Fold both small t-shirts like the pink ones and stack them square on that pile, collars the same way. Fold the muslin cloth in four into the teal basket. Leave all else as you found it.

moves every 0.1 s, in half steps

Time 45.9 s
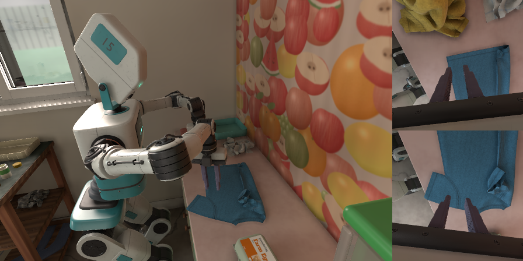C525 R511651434505600499595495470035e484570364 L506651501514599500599486500028e468599569

R562512501501532501500e515502522
R561514503501534501504
R561514503501534501500
R562514501501532501503
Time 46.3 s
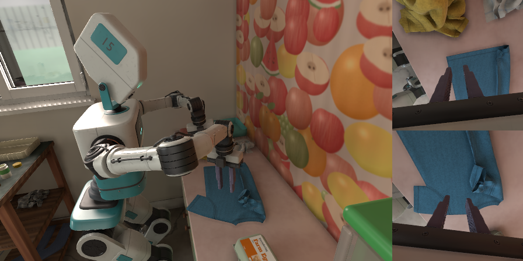C525 R525654434502600499585498447039e488572370 L506651501514599500599486500028e468599569

R562512501501532501500
R558514503501530501500
R540522504501518501500
R520532503
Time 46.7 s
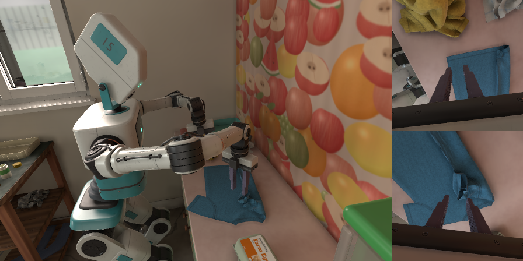C525 R536658435500600500572500431042e492576376 L506651501514599500599486500028e468599569

R511538503
R510538502
R510536502
R510534502
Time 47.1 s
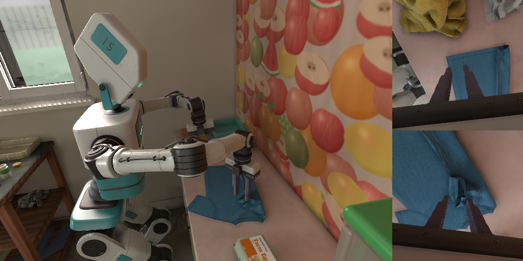C525 R539666435500600500572500431042e494580378 L506651501514599500599486500028e468599569

R507522502
hold
hold
R500500500500502500490
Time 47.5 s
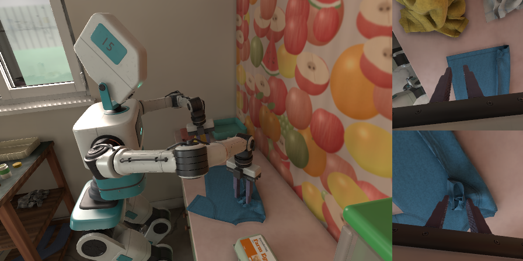C525 R540669435500600500572500431042e495581379 L506651501514599500599486500028e468599569

R500500500
hold
hold
R500500500500500500490
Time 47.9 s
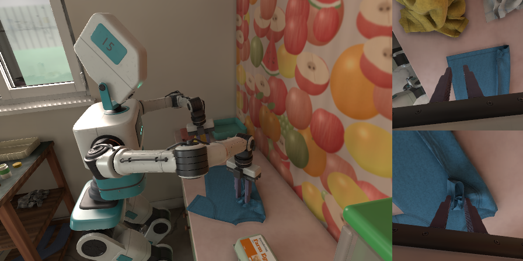C525 R540669436500600500572500430023e495581379 L506651501514599500599486500028e468599569

hold
hold
hold
R500500500500500500492
hold
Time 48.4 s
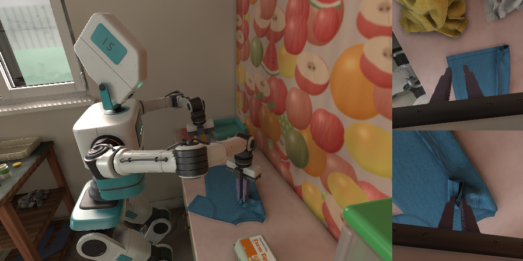C525 R540669436500600500572500430014e495581379 L506651501514599500599486500028e468599569

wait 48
R500500500500500500493
R500500500500500500493
R500500500500500500493
hold
R500500500500500500494
hold
hold
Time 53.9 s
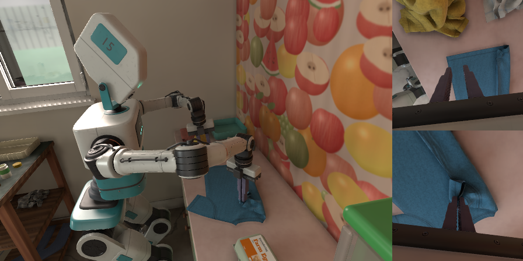C525 R540669436500600500572500430004e495581379 L506651501514599500599486500028e468599569

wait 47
R503496500499498499500
R520474506496494496500
R535448513493488493500e504472530
R544438516495486491500e505468537
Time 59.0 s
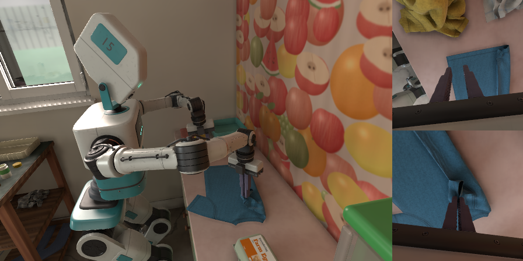C525 R544663437503600497575496434004e495578382 L506651501514599500599486500028e468599569

R542440515493486493500
R532446511493488493500 L500500500
R521454507495490491500
R517458506496490493500
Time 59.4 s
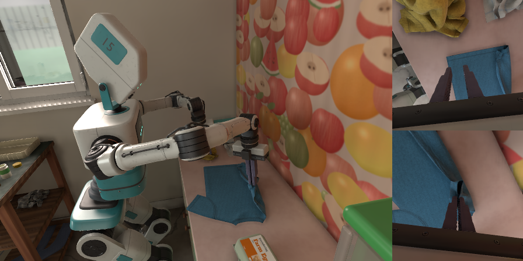C525 R551651439509599493580488442004e495573388 L506651501514599500599486500028e468599569

R517460506496490493500
R515458505496490493500
R514462503497490494500
R510476502497494497500
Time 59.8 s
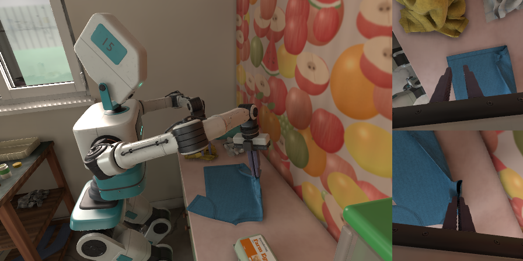C525 R554642440515599491584483448004e495569390 L506651501514599500599486500028e468599569

R504492501
hold
hold
hold
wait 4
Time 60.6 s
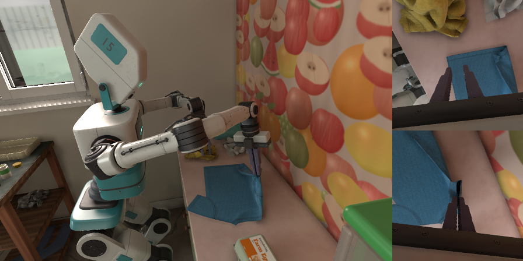C525 R555641441515598491584482449004e495569391 L506651501514599500599486500028e468599569

R489510500493494487500
R477518500486488474500
R473518498485488470500
R472520499485488470500
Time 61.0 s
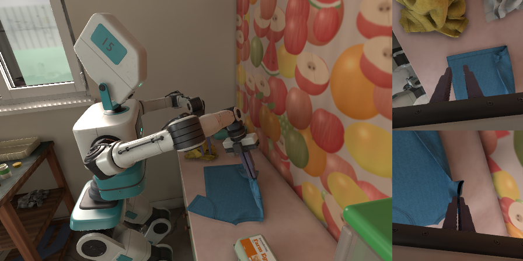C525 R550645440534593483582462458004e493566388 L506651501514599500599486500028e468599569

R466528499488488473500
R460536499489490474500
R460540499488492473500
R460540499488492476500e507496530
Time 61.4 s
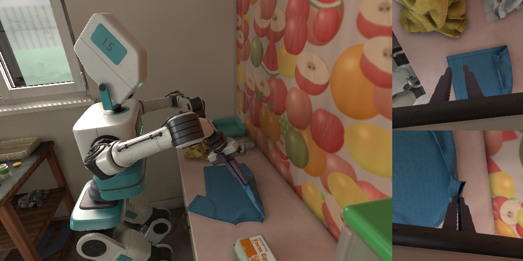C525 R542653440554581478575442469004e492564388 L506651501514599500599486500028e468599569

R465540498489492477500
R470542498491492479500
R472544499492494480500e518534533
R475542500492494480500e522554526
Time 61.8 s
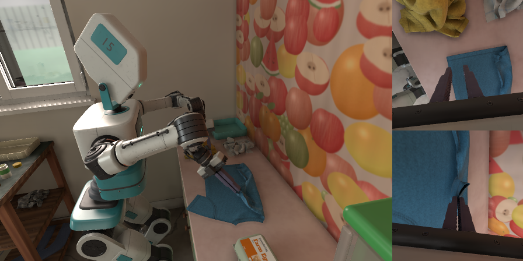C525 R535662440568570477566428477004e495568396 L506652501514599500599486500028e468599569

R482536498495496483500e519550523
R489530500496498487500
R492528500496498490500
R492528500497498491500
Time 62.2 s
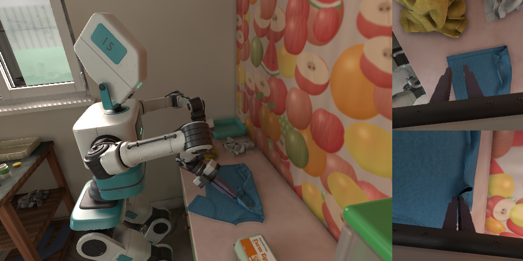C525 R532669440575562476559421481004e498577402 L506652501514599500599486500028e468599569

R494518500499498493500
hold
hold
hold
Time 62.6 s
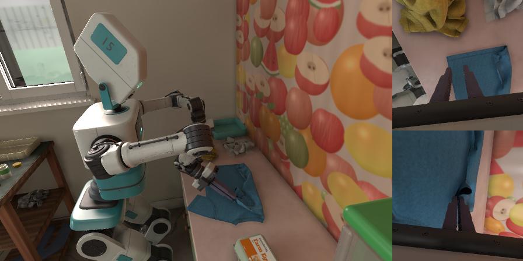C525 R532671440577560476557420482004e499580404 L506651501514599500599486500028e468599569

R499496493
R496492487500498503500
R495492483500496503500
R495494483499496501500
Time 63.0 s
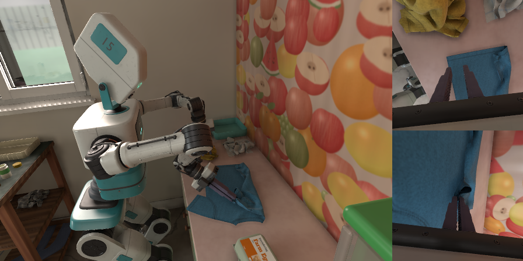C525 R531669437576561478558421483004e498578401 L506651501514599500599486500028e468599569

R493500484500496500500
R495504486500496500500
R495508486500496500500
R493508487500496500500
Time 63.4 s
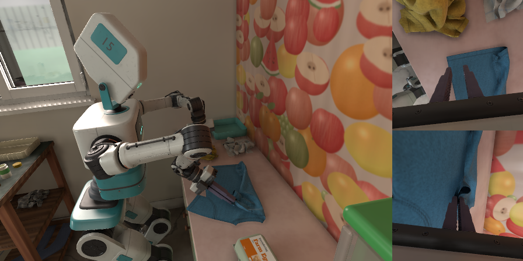C525 R529670434577561480559421485004e498577397 L506651501514599500599486500028e468599569

hold
hold
hold
hold
R501500499
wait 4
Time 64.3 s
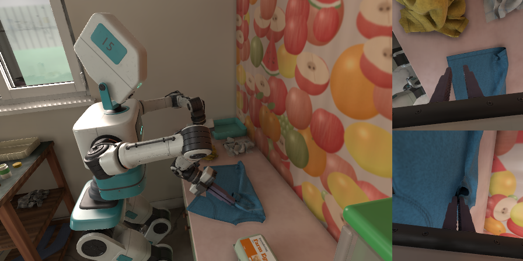C525 R529671433577561481559421485004e498577396 L506651501514599500599486500028e468599569

R513476502501502510500e491486464
R527450505504504518500e480468436
R531442503505504523500
R531444506505504523500
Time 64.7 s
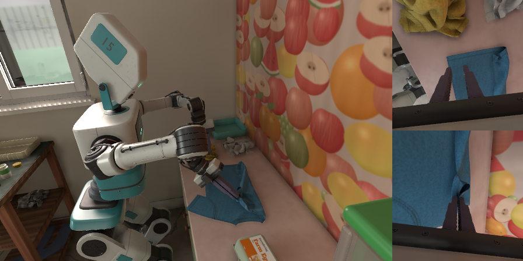C525 R534662434569570480568428482004e494571386 L506652501514599500599486500028e468599569

R534452506508504526500
R537462506509504527500
R538464505509506527500
R537464506508506528500
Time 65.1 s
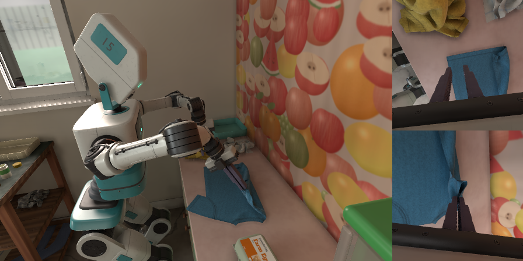C525 R542653435552583483580445475004e490566380 L506651501514599500599486500028e468599569

R537464506508506528500
R537466506509504527500
R535476505511504526500
R537488504509504524500
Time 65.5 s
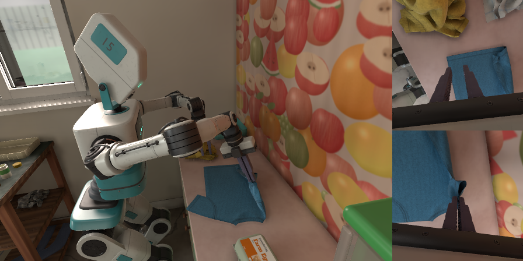C525 R550645437533594488588465468004e491566381 L506651501514599500599486500028e468599569

R537492504508502523500
R537492504508502523500
R538492502508502523500
R540492504509502521500
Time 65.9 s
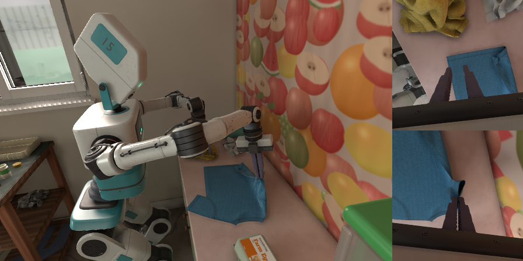C525 R558644437514599494592485465004e495571389 L506651501514599500599486500028e468599569

R540498504508502517500
R540508501505502514500
R537512501504500513500
R521506499503500506500
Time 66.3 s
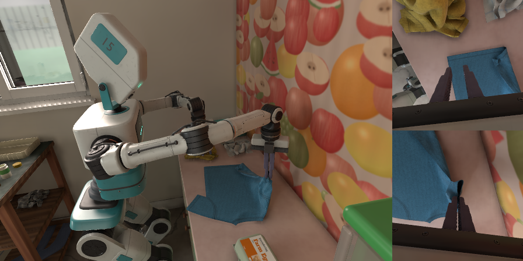C525 R566645438501600499593499464004e499579404 L506651501514599500599486500028e468599569

R507500499
hold
hold
hold
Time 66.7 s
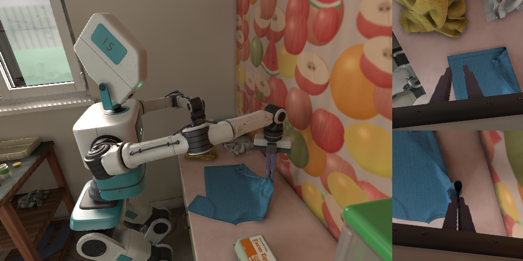C525 R567645438501600500593499464004e499580405 L506651501514599500599486500028e468599569

hold
R501500499
R501500499
hold
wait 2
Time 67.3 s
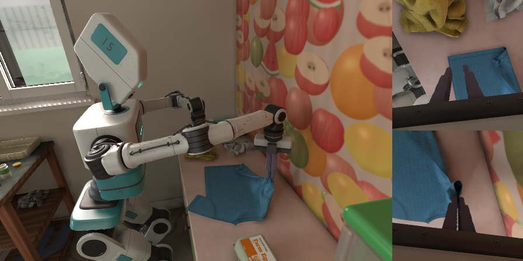C525 R567645438501600500593499463004e499580405 L506651501514599500599486500028e468599569

R490498498496500493500
R476496498493502484500
R466496497492502480500
R460496496492500477500
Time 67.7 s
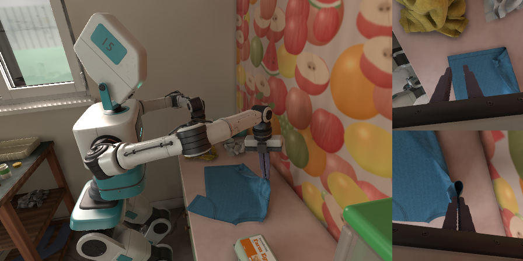C525 R562644437514599494592485463004e497574394 L506651501514599500599486500028e468599569

R458498496491500476500e476456449
R456508498489500474500
R456516498488498473500
R458520496489498472500
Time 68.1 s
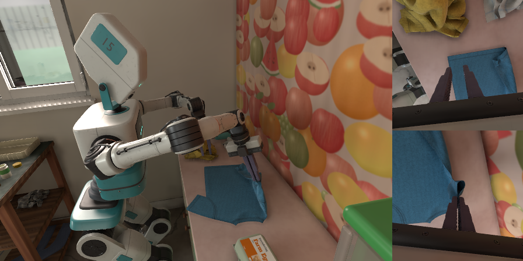C525 R553646436535593486586463466004e492566384 L506652501514599500599486500028e468599569

R459520498489498472500
R460528499489496474500
R462534498491496476500
R463538496491496476500
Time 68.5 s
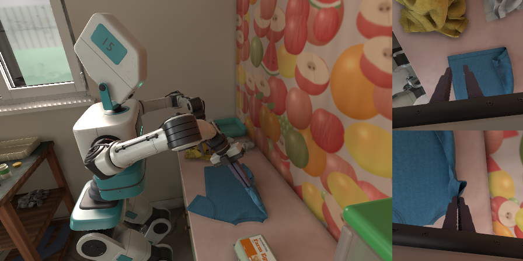C525 R544652436554582481577443472004e490563384 L506651501514599500599486500028e468599569

R466538497491496476500e515522516
R470538498493496479500e520540512
R476540498493496481500
R477540500493496481500
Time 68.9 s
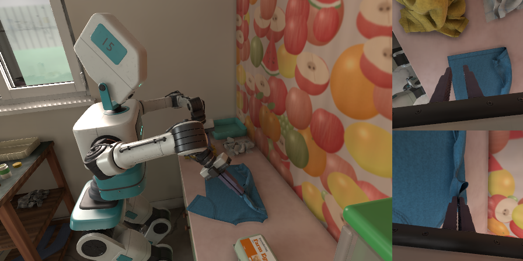C525 R538661435567571478568430478004e494570387 L506652501514599500599486500028e468599569

R479538501493496481500
R486532500495496486500
R492528500497496489500
R494526500497498491500
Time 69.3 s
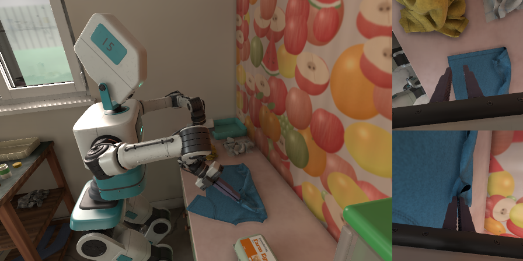C525 R535668435575563478560422482004e497576394 L506651501514599500599486500028e468599569

R494522500499498493500
R499512499
R500504500
hold
hold
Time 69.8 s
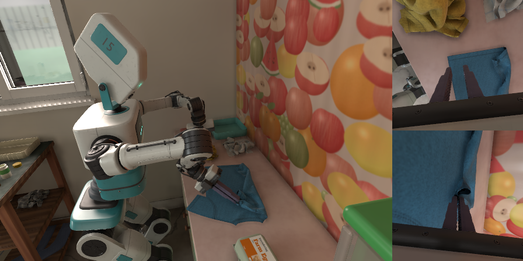C525 R534671435576561478558421483004e498580396 L506651501514599500599486500028e468599569

hold
R503496497499500499510
R506490497499500499524
R509488497
R507490499
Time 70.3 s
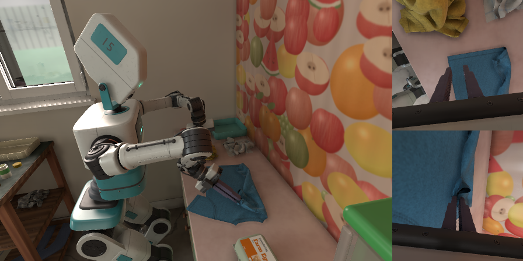C525 R535669435577560478558420483016e498578395 L506651501514599500599486500028e468599569

R504494499499500499500
R500498500
R487498504
R473496507
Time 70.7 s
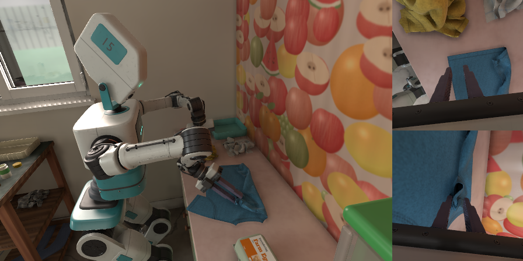C525 R535668435577560478558420484028e498578396 L506652501514599500599486500028e468599569

R467496509
R467496509
R464490509e501494518
R463480511e500488517
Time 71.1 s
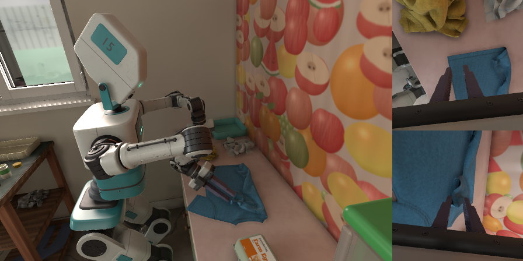C525 R527667437577560478558420484028e498578399 L506651501514599500599486500028e468599569

R462476512e500488517
R462478509500500503500
R462484504501494516500 L499504501500498503500
R461494494499488528500 L496508501500498506500
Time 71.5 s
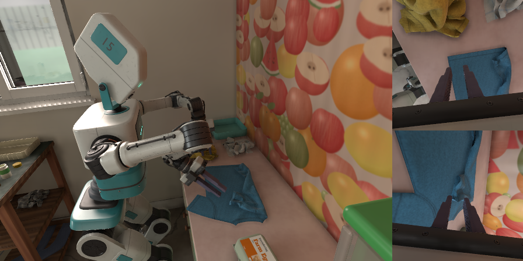C525 R519662439574564480562423485028e498575399 L506652501514599500599486501028e468599569

R461498488499486534500 L494510500500500506500
R459498489502484534500 L496510501500500506500
R458498491504484535500 L494510503500498506500
R458498491502484537500 L494510503500498506500
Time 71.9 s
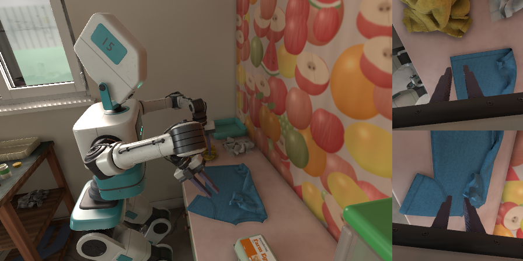C525 R509661437557581488581442493028e493569383 L505654501509600500600491501028e468600569

R458496491501484535500 L496510501501498504500
R456494489502486534500 L496510501501498504500
R456494489502486534500e468492447 L496510501500498506500
R456494489502484534500e470496454 L496508501500500506500
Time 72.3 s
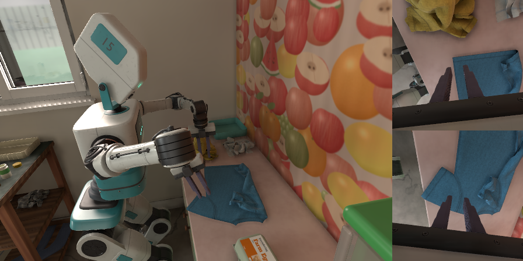C525 R500660434535594495594465502028e486566370 L504656502505600500600495503028e468602569

R456494489501484535500 L496508501500500506500
R456494489501484535500 L496510501500498506500
R456492489502484534500 L496510501500498506500
R458492488501486533500 L496510501500498506500
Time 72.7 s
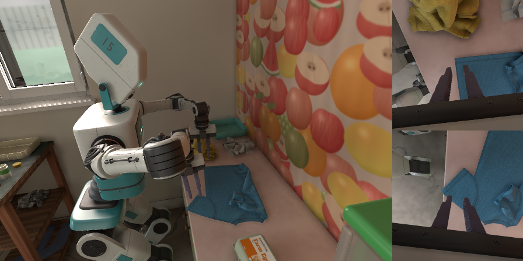C525 R490658432509600499599491514028e481568361 L503658502501600500600499504028e468603568

R475496491500492520500 L497506500500500503500
hold
hold
R500500500500500500500
hold
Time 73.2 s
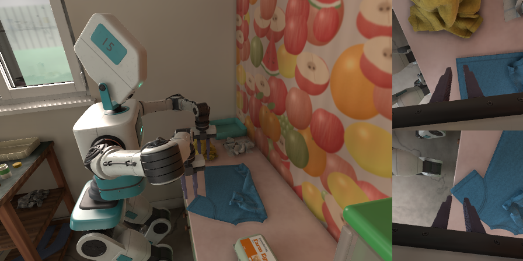C525 R487658431500600500598500518028e480569359 L502659502499600500600501504028e468603568

R497514500500500500504 L503510500
R493536501 L504532501
R491552503500498500506 L507548502500502500500
R490556504e519518517 L507552502
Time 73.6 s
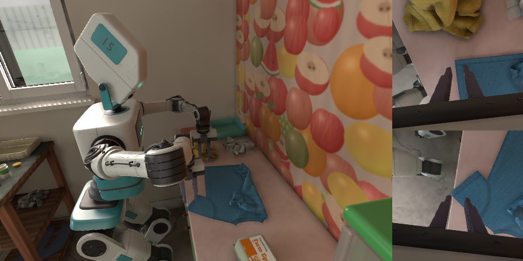C525 R485665431500600500598500518034e482572361 L503665503499600500600501503028e468606568

R493550504501498501500 L506544500500502497500
R496540501 L503538500
R500526500 L500526500
R500510500
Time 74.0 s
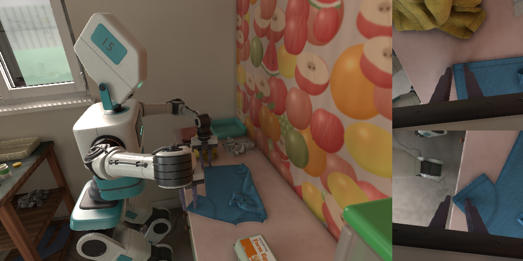C525 R484674432500600500598500519034e485576363 L504674503500600500600500502028e467610568

R500502500
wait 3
R500500500 L500500500
R500502500 L500502500
R500506500
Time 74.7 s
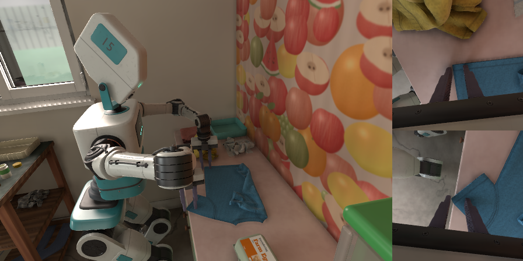C525 R484674432500600500598500519034e485576363 L504674503501600500600499502028e467610568

R500506500 L500502500
R500506500 L500502500
L500504500
hold
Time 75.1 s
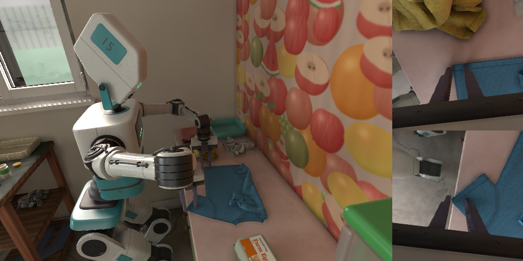C525 R484675432500600500598500519034e485577363 L504674503501600500600499502028e467610568

R500506500
R500506500499500501500
L500502500
R501506499500500500495 L501504499499500501496
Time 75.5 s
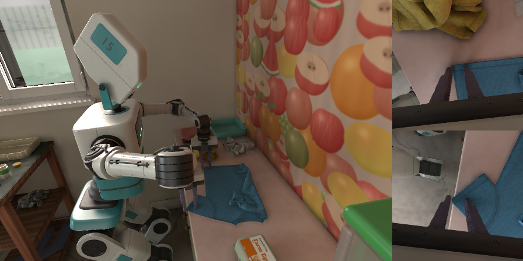C525 R484675432500600500598500519034e486577364 L504674503501600500600499502028e467610568

R503506500 L503502500
R506504500500500503490 L504502501500500500492
R506504500500500503500 L506502500
R506506500499500501494 L506502500501500501491
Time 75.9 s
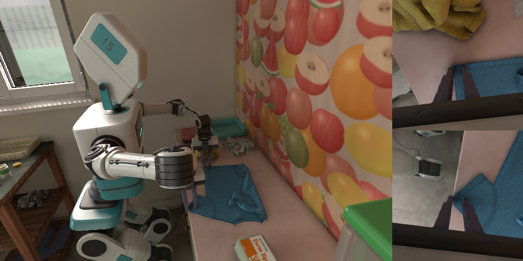C525 R485675432500600500598500519024e486577364 L505675503501600500600499503020e467610568

R506506500
R506506500500500500495 L504504501500500500496
R507506502 L506504500
R507504502500500500494 L506504500500500500494
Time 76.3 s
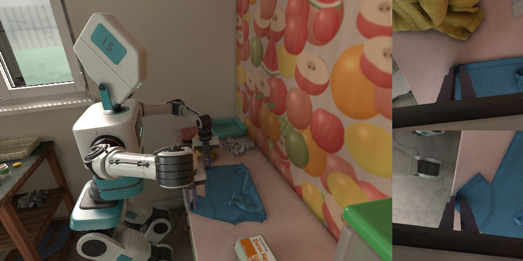C525 R487675432500600500598500519013e486577364 L506675503500600500600500502012e468610567

R510506502499500501494 L508504500500500500494
R507506502500500503495 L508504500
hold
R501506499500500500500
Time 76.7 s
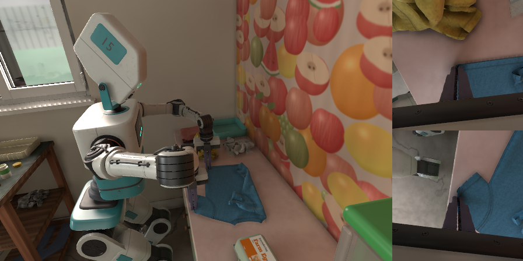C525 R488675433499600500598501520003e486577364 L507675503500600500600500502004e468610567

R501506499 L501502501
hold
L501504501
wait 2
R504488499500500503500 L501498501499500504500
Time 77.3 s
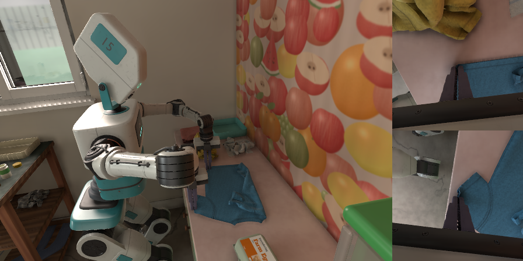C525 R488674433499600500598501520003e486577364 L507674503500600500600500502004e468610567

R510470499498502507500 L503492500500500508500
R511460500498502507500 L503488500500500508500
R511458500498500507500 L504486501500500508500
R517460500498502507500 L504486501500502508500
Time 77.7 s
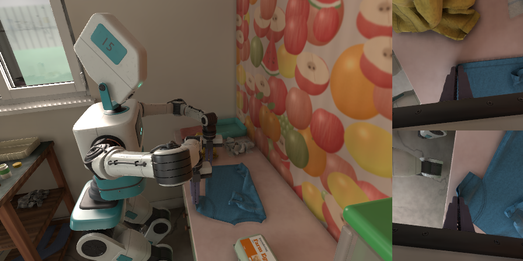C525 R491666433494600499598506519003e485574363 L508672503493600500600507502004e469609565

R524462502498504507500 L507488499500500508500
R525464500498504510500 L508490500500500508500
R528464501498502510500 L508490500500500508500
R534468501498504507500 L508490500500500508500
